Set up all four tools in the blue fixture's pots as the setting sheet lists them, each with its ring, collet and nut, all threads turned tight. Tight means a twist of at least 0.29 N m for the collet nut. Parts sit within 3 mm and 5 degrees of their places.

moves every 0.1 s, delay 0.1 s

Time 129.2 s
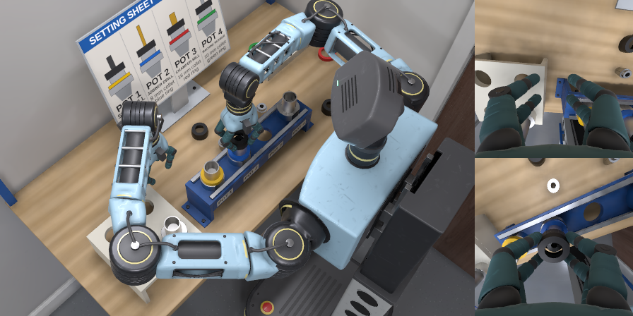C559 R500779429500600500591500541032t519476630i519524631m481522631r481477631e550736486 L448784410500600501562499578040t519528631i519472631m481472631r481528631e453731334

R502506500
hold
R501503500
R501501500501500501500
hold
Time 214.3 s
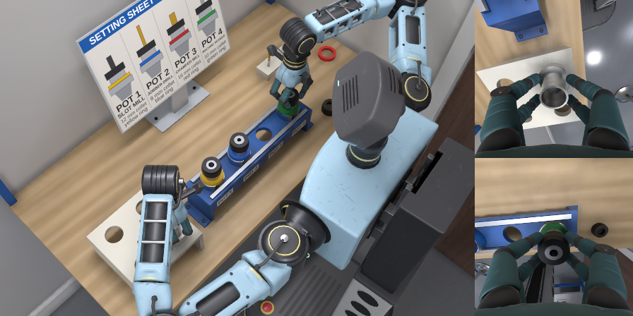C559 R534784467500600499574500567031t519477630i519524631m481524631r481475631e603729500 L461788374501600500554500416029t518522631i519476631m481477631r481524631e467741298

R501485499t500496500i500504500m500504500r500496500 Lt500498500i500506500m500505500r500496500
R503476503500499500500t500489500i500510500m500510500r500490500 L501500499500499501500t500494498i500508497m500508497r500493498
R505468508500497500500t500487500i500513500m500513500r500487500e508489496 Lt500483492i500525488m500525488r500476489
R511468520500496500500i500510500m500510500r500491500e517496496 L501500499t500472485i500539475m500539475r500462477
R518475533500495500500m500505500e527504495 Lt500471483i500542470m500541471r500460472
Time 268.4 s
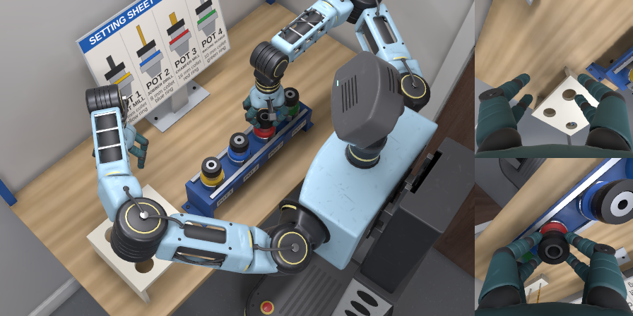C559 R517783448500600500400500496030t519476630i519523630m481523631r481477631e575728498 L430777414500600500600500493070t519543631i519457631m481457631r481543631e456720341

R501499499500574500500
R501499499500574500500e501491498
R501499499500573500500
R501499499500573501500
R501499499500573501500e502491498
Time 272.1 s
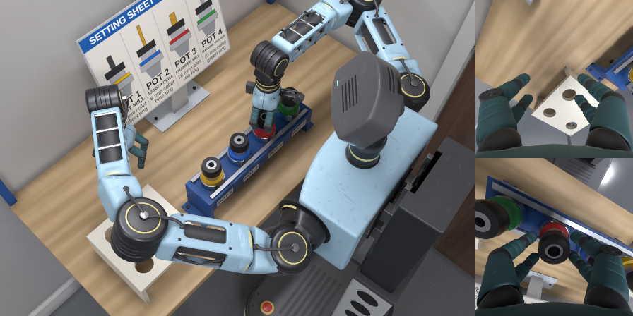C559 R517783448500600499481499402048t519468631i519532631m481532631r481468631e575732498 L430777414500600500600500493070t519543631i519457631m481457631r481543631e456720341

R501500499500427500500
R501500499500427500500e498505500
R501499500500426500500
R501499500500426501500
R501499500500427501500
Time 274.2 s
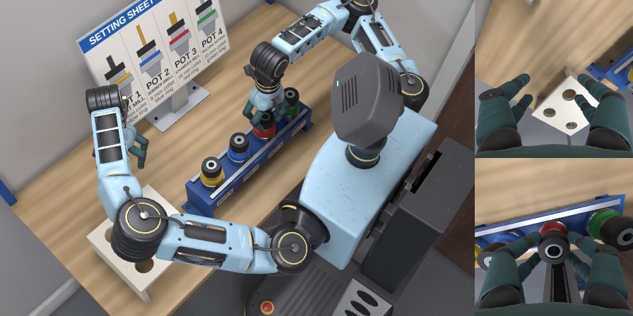C559 R517783448500600500582500557036t519474631i519526631m481526631r481474631e573737498 L430777414500600500600500493070t519543631i519457631m481457631r481543631e456720341

R501500500500501500500t499500500i500501500m500501500r500504500
R501500500500504500500t500503499i500497499m500497499r500502499
R501500500500516500500t500507498i500490498m500490498r500508498
R501500500500531500500t500511496i500484495m500483495r500513496e501494500
R501500500500548500500t500509498i500488497m500487497r500510498
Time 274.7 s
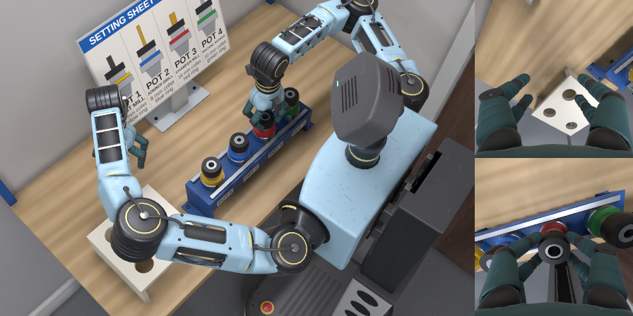C559 R517783448500600500587500549032t519476631i519524631m481525631r481477631e574738499 L430777414500600500600500493070t519543631i519457631m481457631r481543631e456720341

R501499500500561500500r500510497
R501499499500568500500t499508498i500488497m500487497r500512497
R501499499500572500500t499510497i500486496m500485496r500514496
R501499499500573500500t499511497i500484495m500483495r500515495e499495499
R501499499500573500500
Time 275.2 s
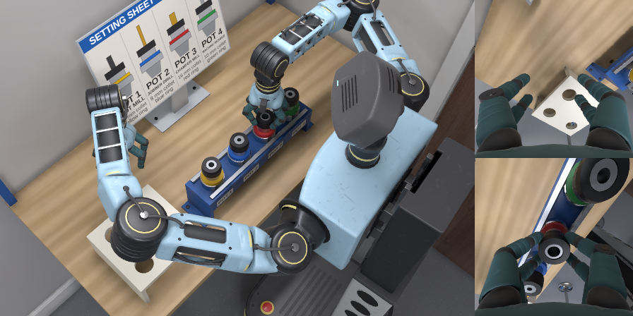C559 R517783448500600500594500466030t519477631i519523631m481524631r481477631e574736498 L430777414500600500600500493070t519543631i519457631m481457631r481543631e456720341

R501499499500573500500e500493499
R501499499500574500500m500484495
R501499499500574500500
R501499499500574500500e500494499
R501499499500573500500
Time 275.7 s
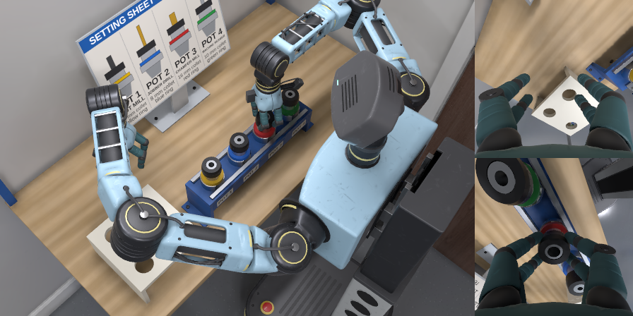C559 R517783448500600500520500402030t519477631i519523631m481524631r481477630e574733498 L430777414500600500600500493070t519543631i519457631m481457631r481543631e456720341

R501499499500573500500e501492499
R501499499500573500500
R501499499500574500500
R501499499500574500500e502493500
R501499499500573500500
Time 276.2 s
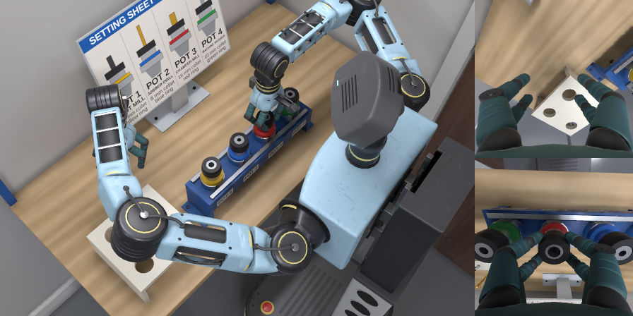C559 R517783448500600500427500432030t519477631i519523631m481524631r481477630e575731498 L430777414500600500600500493070t519543631i519457631m481457631r481543631e456720341

R501499499500573500500
R501499499500573501500e502492499
R501499500500574501500
R501499500500574501500
R501499500500574500500e501492498
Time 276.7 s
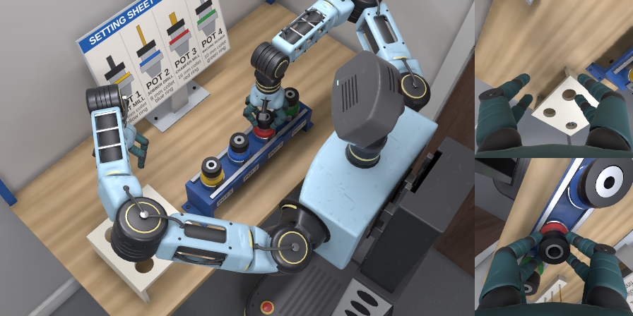C559 R517783448500600500404500527030t519477631i519523631m481524631r481477630e575728498 L431776414500600500600500493070t519543631i519457631m481457631r481543631e456720341

R501499500500573500500
R501499500500573500500
R501499500500573500500e501491498
R501499500500574501500
R501499500500573501500
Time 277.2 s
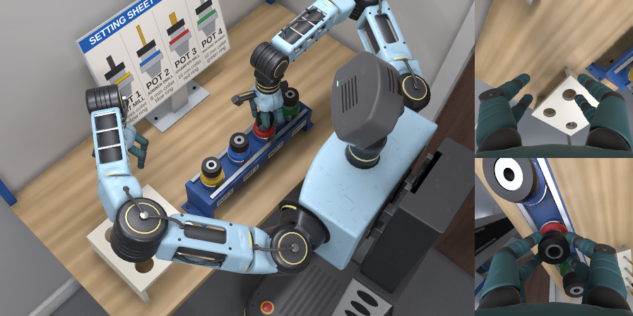C559 R517783448500600500472500596030t519477631i519523631m481524631r481477630e576725497 L430776414500600500600500493070t519543631i519457631m481457631r481543631e456720341

R501499500500567500500
R501499500500557500500e500492497
R501499500500539500500
hold
hold
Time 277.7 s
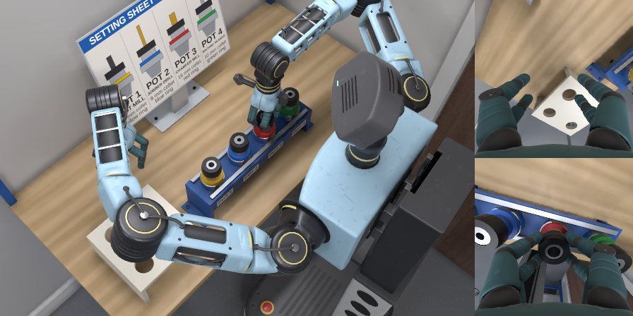C559 R517783448500600500549500587030t519477631i519523631m481524631r481477630e576722496 L430777414500600500600500493070t519543631i519457631m481457631r481543631e456720341

Rt500507498i500490497m500489497r500510497
hold
Rt500508498i500488497m500487496r500512497
Rt500504499i500494498m500493498r500506498
R501498500t499500500i500499500m500501500r500501500
R501492500t500498500i500502500m500502500r500498500
R501484500t500496500i500504500m500504500r500496500
R501475504500496500500t500492500i500508500m500507500r500493500
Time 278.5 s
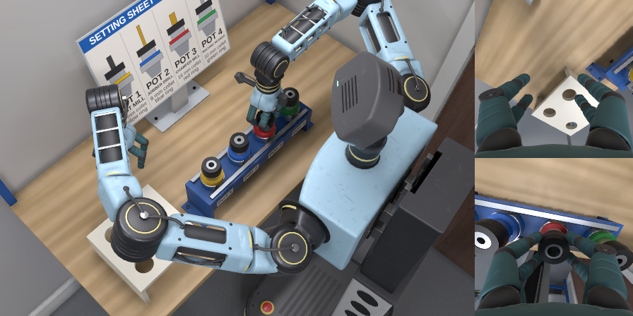C559 R517783448500600500553500585033t519475631i519525631m481526631r481475631e576721496 L430777414500600500600500493070t519543631i519457631m481457631r481543631e456720341

R500469512500488500500r500493500
R499471525500479500500t499496500m500504500r500495500
R497479542500473500500i500502500
R497492556501468500500
R497503565501466500500
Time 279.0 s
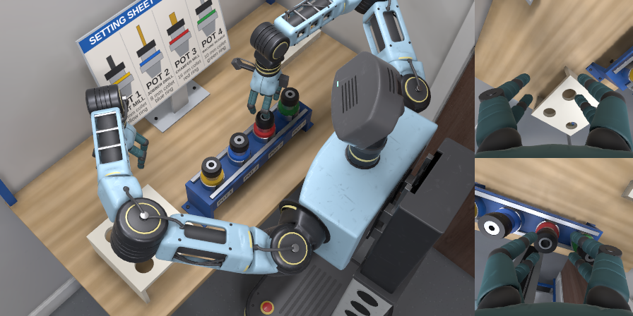C559 R516772455500600500536501593048t519468631i519532631m481532631r481468631e581720497 L430777414500600500600500493070t519543631i519457631m481457631r481543631e456720341

R499511569501464500500e522517508
R502515570501463500500e522517507
R507518570501462500500e521515505
R510519569501462500500
R513520569501462500500
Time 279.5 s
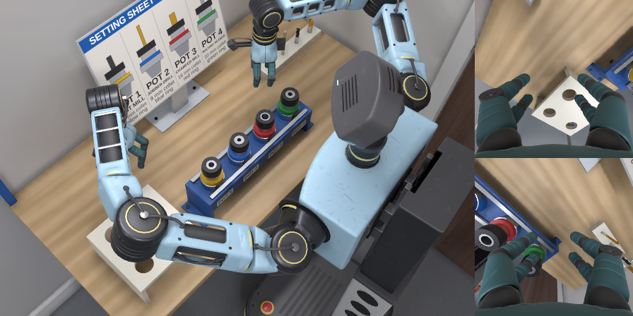C559 R516776482500600499488501599048t518468631i519532631m481532631r481468631e590727500 L430777414500600500600500493070t519543631i519457631m481457631r481543631e456720341

R515520569501463500500
R517520568501463500500
R518520568502463500500
R518519564502464500500
R517518557502468500500e503507501
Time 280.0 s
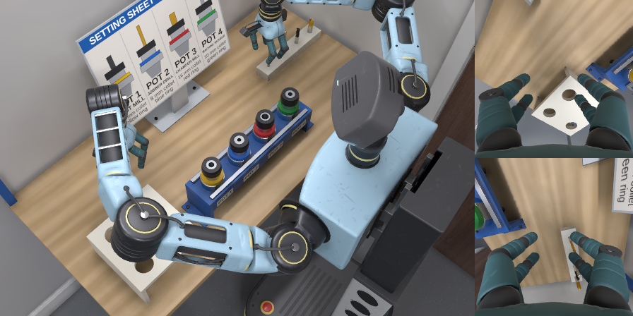C559 R521784509500600499440501580048t518468631i519532631m481532631r481468631e597733501 L431776414500600500600500493070t519543631i519457631m481457631r481543631e456720341

R515514545501474500500e503505500
R511510532501481500500e500502500
R508506520501488500500
R504503510
hold
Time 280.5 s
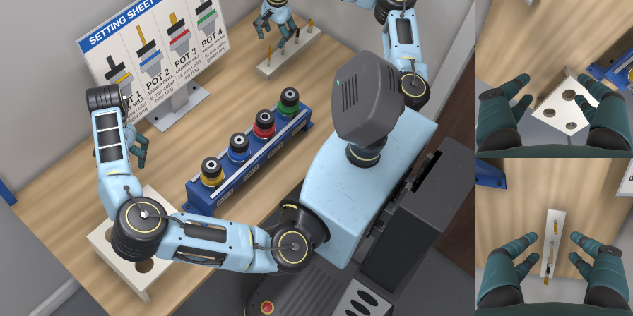C559 R526789527500600499416501555048t518468631i519532631m481532631r481468631e599735501 L431777414500600500600500493070t519543631i519457631m481457631r481543631e456720341

hold
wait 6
R500499498
hold
hold
R500499499
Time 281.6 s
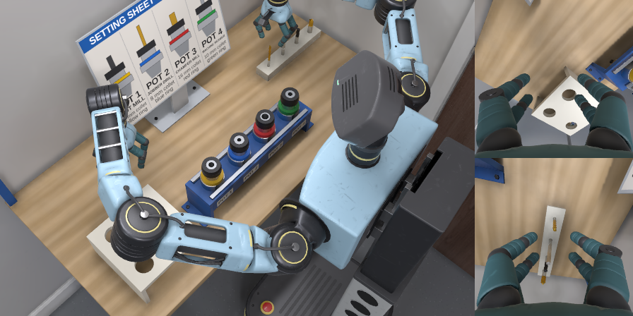C559 R526790528500600500415500553048t518468631i519532631m481532631r481468631e598735501 L431776414500600500600500493070t519543631i519457631m481457631r481543631e456720341

R500499499
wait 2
R500507499t500505500i500495500m500495500r500505500
R500516498501500501500
R500527498t500505500i500495500m500495500
R500533498t500505500i500495500m500495500r500505500
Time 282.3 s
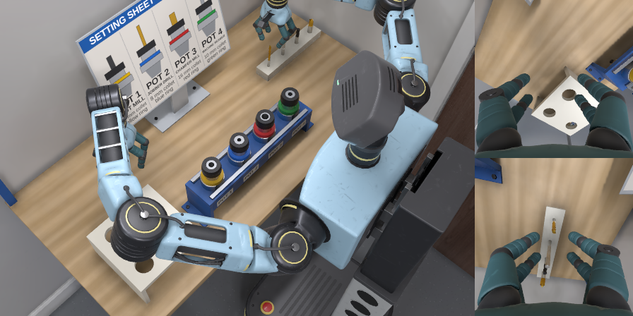C559 R526792528500600500415500553040t518472631i519528631m481529631r481471631e598736501 L431776414500600500600500493070t519543631i519457631m481457631r481543631e456720341

R500533499t500505500i500495500m500495500r500505500
R500530499
R501523499t500503499i500496499m500496499r500504499
R501516499t500506498i500490498m500490498r500509498
R501509499t500499500i500499500m500499500r500501500
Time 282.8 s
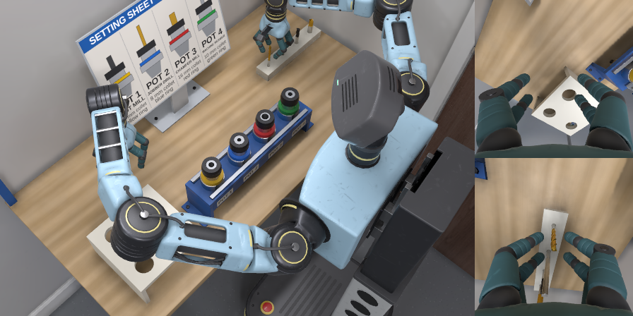C559 R526805528500600500415500553028t518478631i519522631m481523631r481477630e598740502 L431776414500600500600500493070t519543631i519457631m481457631r481543631e456720341

Rt500498501r500499501
Ri500504501
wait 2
R501499499500501500500t500505500i500496500m500496500r500505500
hold
Rt500505500i500496500m500496500r500505500
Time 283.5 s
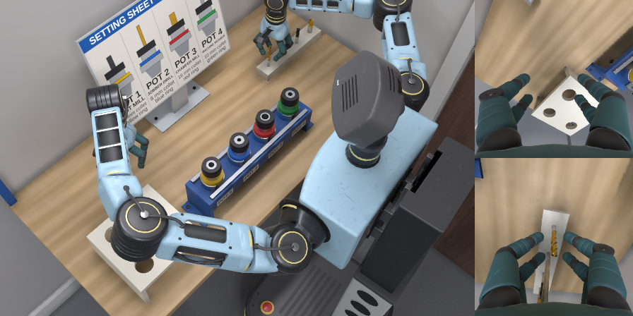C559 R526806528499600500415499553027t518478631i519522631m481521631r481479631e598741502 L431776414500600500600500493070t519543631i519457631m481457631r481543631e456720341

Rt500505500i500496500m500496500r500505500
Rt500505500i500496500m500496500r500505500
R500500499500499500500t500505500i500496500m500496500r500505500
Rt500505500i500496500m500496500r500505500
Rt500505500i500496500m500496500r500505500
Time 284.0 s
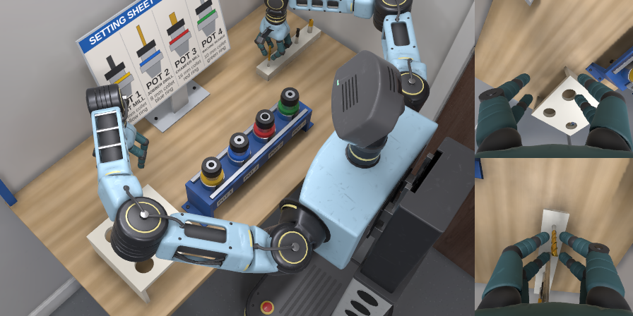C559 R526806528500600500416499554012t518487631i519515631m481515631r481486631e598741502 L431776414500600500600500493070t519543631i519457631m481457631r481543631e456720341

R501499499500499500500t500505500i500496500m500496500r500505500
Rt500505500i500496500m500496500r500505500
R501499499500499500500t500500499i500501500m500496500r500505500
R500499499500499500500m500496500
Rt500499499m500496500
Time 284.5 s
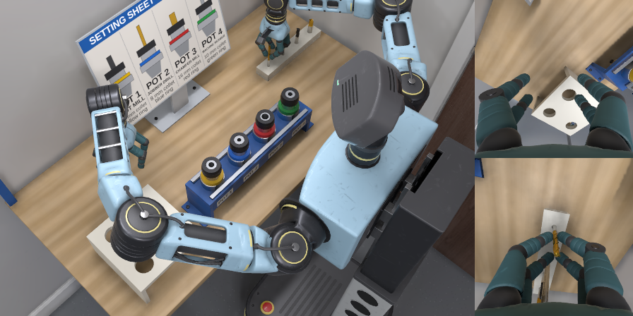C559 R526806528500600500415500552005t518492632i519513632m481510631r481493631e598741502 L431776414500600500600500493070t519543631i519457631m481457631r481543631e456720341

Rm500495500
Rt500505498i500491497m500492497r500509496
Rt500511495i500482492m500484491r500517490
Rt500515492i500476487m500478486r500524485
Ri500477489
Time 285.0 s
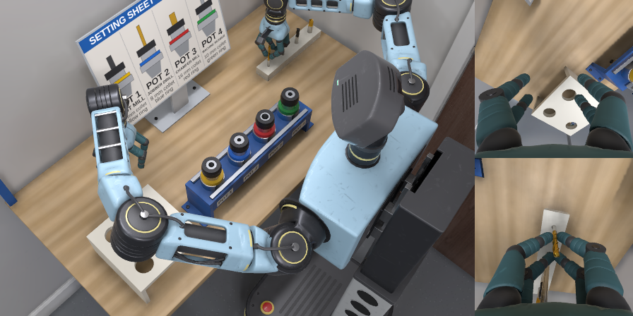C559 R526806528500600500414500552003t518492630i519511631m481506631r481495631e598741502 L431776414500600500600500493070t519543631i519457631m481457631r481543631e456720341

R501495499t500514493
R501487499i500478489
R500472497500496500500e501489499
R499456493500490500500
R496445482500482500500
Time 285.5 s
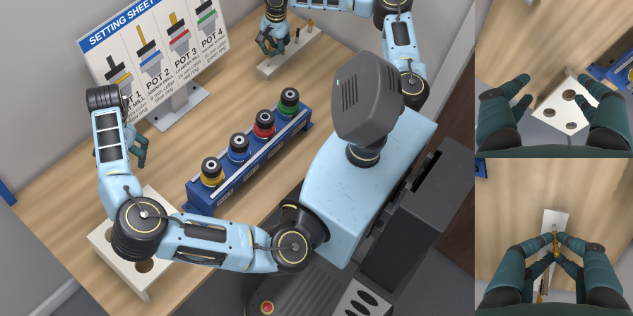C559 R526803528500600500414500551002t518493630i519511631m481506630r481496630e598740502 L431776414500600500600500493070t519543631i519457631m481457631r481543631e456720341

R492443469500474500500
R488447455500469500500
R484452446500466499500
R483458440500465499500e485482498
R482462436500464499500
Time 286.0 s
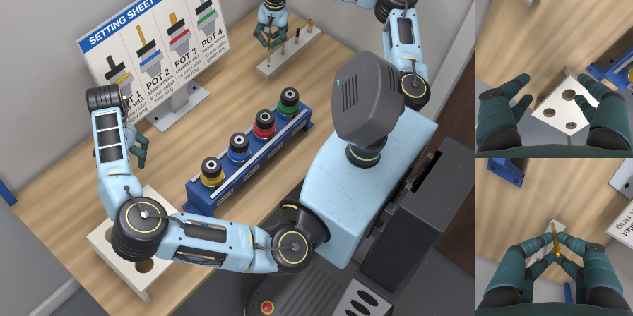C559 R522782516499600500402499520002t518493630i519511631m481506630r481496630e598733501 L431776414500600500600500493070t519543631i519457631m481457631r481543631e456720341

R482466434499464499500
R481468432499464500500
R481470432499464500500
R481472431499464500500
R481474431499464500500e463481490
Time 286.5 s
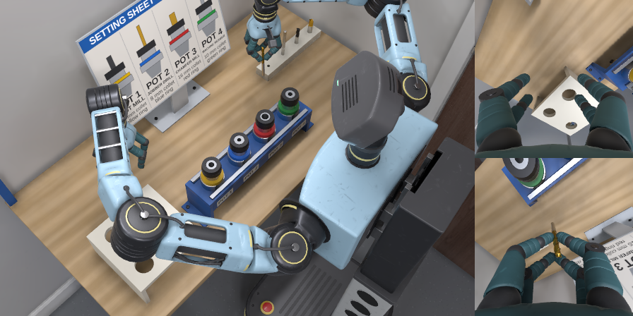C559 R515768490499600501404499471002t518493630i519511631m481506630r481496630e590727500 L431776414500600500600500493070t519543631i519457631m481457631r481543631e456720341

R481475430499464500500
R481476429499464500500
R481477429499465500500
R480479429499465500500
R480481429499465500500
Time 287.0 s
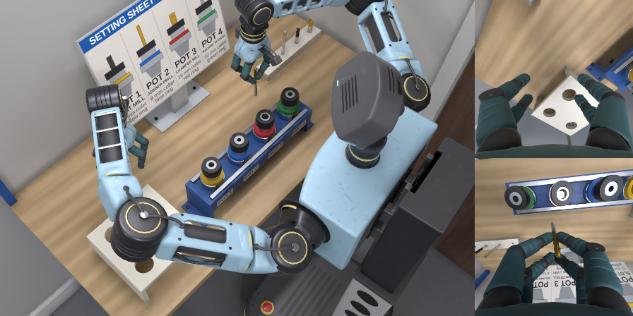C559 R507758463499600500429500429002t518493630i519511631m481506630r481496630e575720495 L430776414500600500600500493070t519543631i519457631m481457631r481543631e456720341

R481486430499466500500e453487470
R483492434499468500500
R486501445499472500500
R490511460499478500500
R494516475499485501500
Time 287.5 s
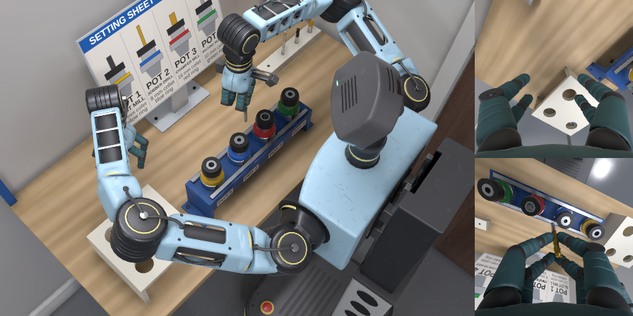C559 R499753436500600500468500405002t518493630i519511631m481506630r481496630e557715484 L430777414500600500600500493070t519543631i519457631m481457631r481543631e456720341

R498516488
R501512495
hold
Rt500513494i500477487
R501501500
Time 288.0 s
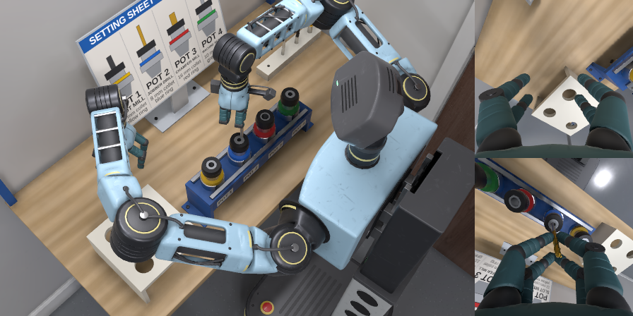C559 R497759430500600500480499402002t518493630i519511631m481506630r481496630e552717482 L430777414500600500600500493070t519543631i519457631m481457631r481543631e456720341

hold
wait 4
R502499500
R503500501
hold
hold
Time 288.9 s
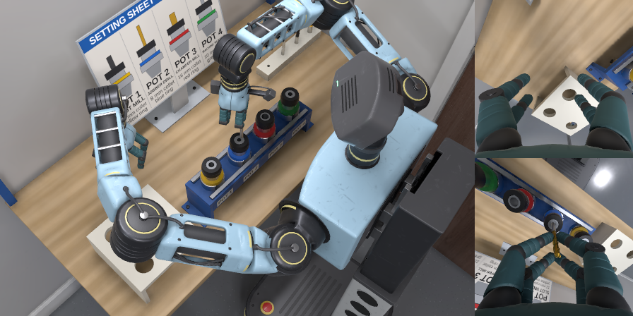C559 R497759430500600499480499402002t518493630i519511630m481506630r481496630e553718482 L430777414500600500600500493070t519543631i519457631m481457631r481543631e456720341

hold
hold
R501499500
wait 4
R501500500
R499501500501500499500
R497502500
R497504500
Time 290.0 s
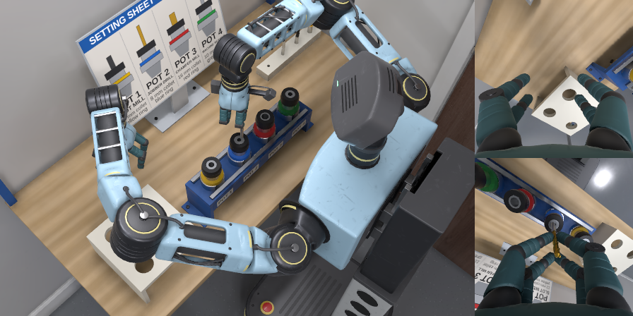C559 R497759431500600500480499402002t518493630i519511630m481506630r481496630e553718482 L430777414500600500600500493070t519543631i519457631m481457631r481543631e456720341

R498505499
R500506500
R501506500
R501506500
R501506500
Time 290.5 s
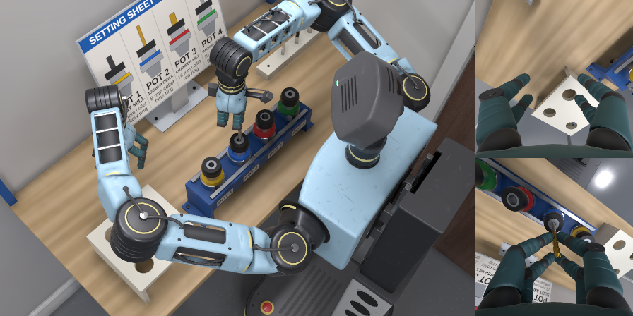C559 R496762430501600500480500402002t518493630i519511630m481506630r481496630e551719481 L430777414500600500600500493070t519543631i519457631m481457631r481543631e456720341

R501507500
R502507500
R502507500
R502506500
R502507500e501500501
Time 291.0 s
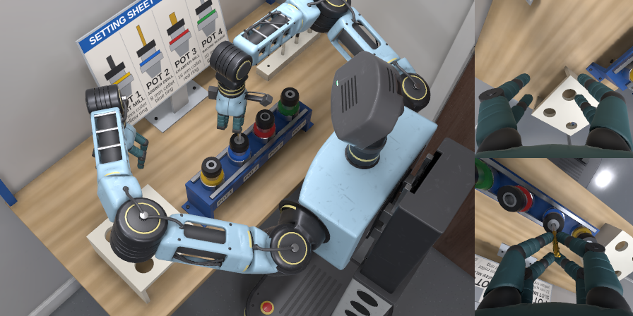C559 R496764430501600500480500402002t518493630i519511630m481506630r481496630e551720482 L430777414500600500600500493070t519543631i519457631m481457631r481543631e456720341

R501507500
R501507500
R501506500
R502506500
R502506501
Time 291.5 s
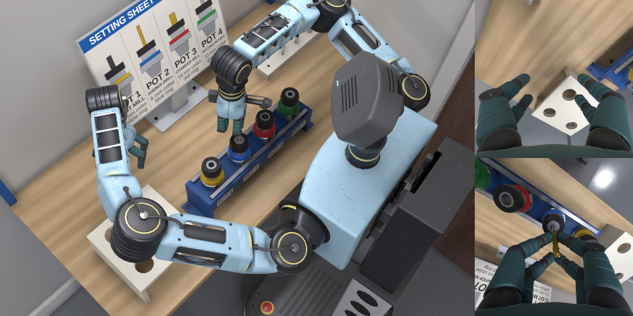C559 R496767430501600500480500402002t518493630i519511630m481506630r481496630e551720482 L430777414500600500600500493070t519543631i519457631m481457631r481543631e456720341

R502507501
R501507500
R501507500
R501507500
R502506500
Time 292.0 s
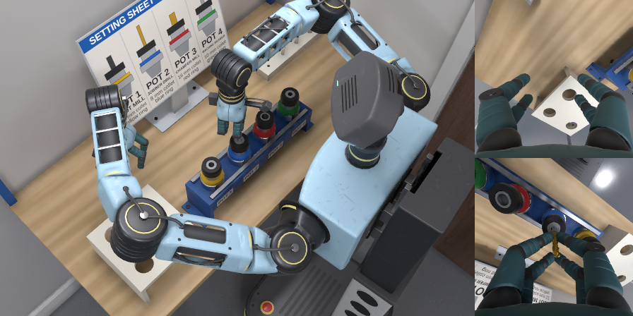C559 R496770431501600500480500402002t518493630i519510630m481506630r481496630e551722483 L430777414500600500600500493070t519543631i519457631m481457631r481543631e456720341

R502505500
hold
R501502500
hold
hold
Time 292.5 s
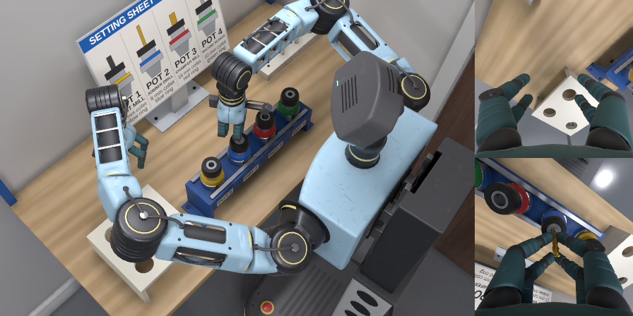C559 R496772431501600500480500402002t518493630i519510630m481506630r481496630e551723483 L430777414500600500600500493070t519543631i519457631m481457631r481543631e456720341

hold
R502499500500499500500t500511496i500482491m500483491r500518490
Rt500504498i500493497m500493497r500507497
Rt500499500i500501500m500501500r500499500
R502500500500499501500t500497500i500503500m500503500r500497500
R505499499501499504500t500495500i500505500m500504500r500495500
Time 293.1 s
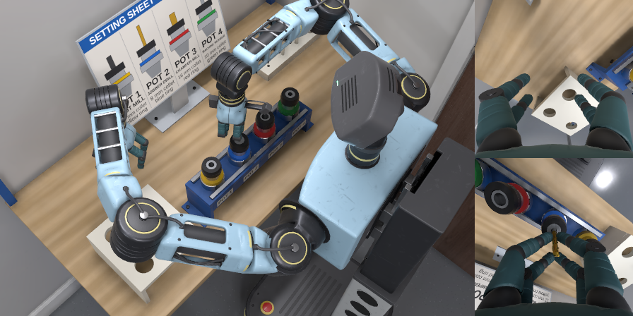C559 R496772431501600500481500402005t518491630i519512631m481508631r481494631e551723483 L430777414500600500600500493070t519543631i519457631m481457631r481543631e456720341

R508499499502499508500t500484500i500516500m500516500r500482500
R512500498502498511500t500473500i500527500m500527500r500471500
R515501497502497514500t500473500i500526500m500529500r500470500
R517504497502497515500i500516500m500521500
R517507498502496515500t500492500r500489499
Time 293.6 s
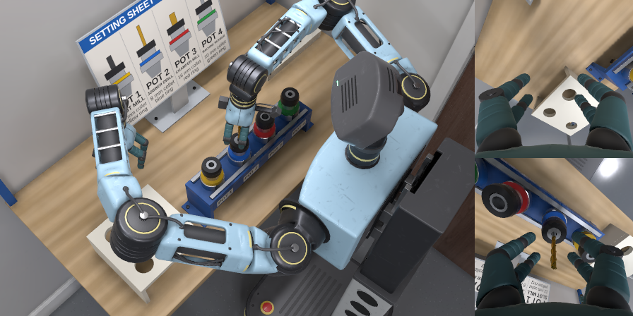C559 R499773430488599503484501401059t518462631i519538631m481534631r481466632e555722486 L430777414500600500600500493070t519543631i519457631m481457631r481543631e456720341

R516510498502496515500r500495500
R515513499502496514500
R513515499502497512500i500501500
R511517499501498509500e512504508
R507517499501499506500
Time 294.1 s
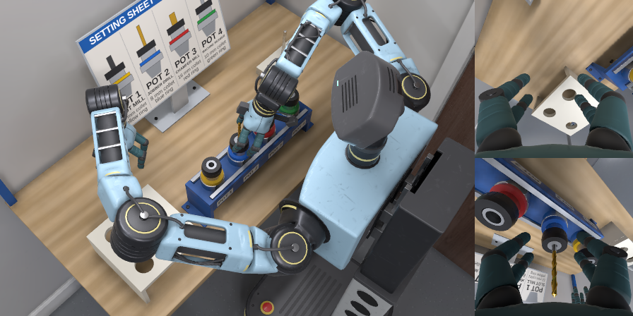C559 R504777430468595504488501401067t518458631i519541631m481541631r481458631e562723491 L430777414500600500600500493070t519543631i519457631m481457631r481543631e456720341

R504516499500499503500
R502513499
R502510500
hold
R501503500
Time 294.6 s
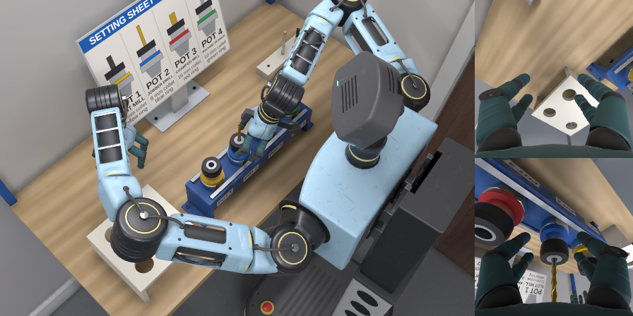C559 R505783429465593504489501401068t518458631i519542631m481541631r481458631e564725492 L430777414500600500600500493070t519543631i519457631m481457631r481543631e456720341

hold
hold
hold
Rt500506500i500494500m500495500r500505500
Rt500512500i500488500m500489500r500511500
Rt500512500i500488500m500489500r500511500
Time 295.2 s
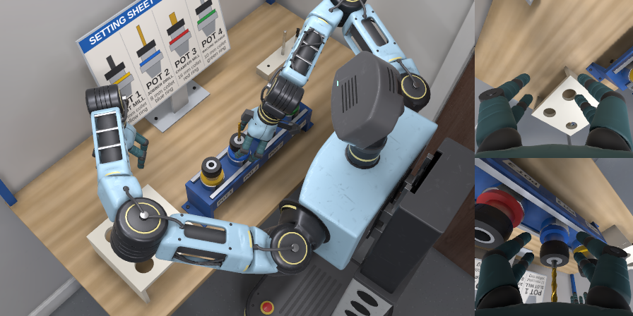C559 R505784429465593504489500401062t518461631i519539631m481540631r481460631e564726492 L430777414500600500600500493070t519543631i519457631m481457631r481543631e456720341

Rt500512500i500488500m500488500r500512500
Rt500503500i500495499m500495499r500505499
Rt500512497i500480494m500478494r500521494
Rt500523491i500464484m500461483r500538484
Rt500531485i500456473m500450471r500549472
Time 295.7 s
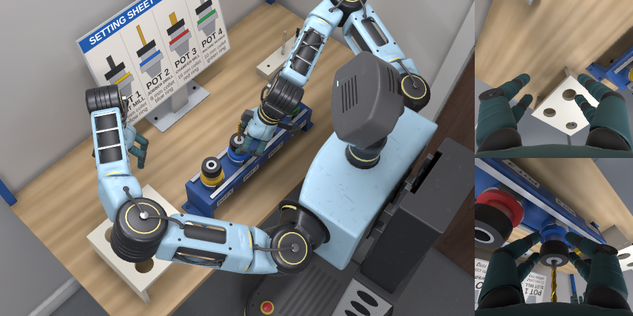C559 R505784429465593504489500401025t518478629i519519629m481530631r481471631e564726492 L430777414500600500600500493070t519543631i519457631m481457631r481543631e456720341

Rt500518491i500473484m500454475r500545476
Rt500485507i500523510m500494500r500505500
R502499500500502500500t500484507i500524511m500493501
R501499499500508500500m500491500r500507500
R501500497500516500500m500489499r500509499
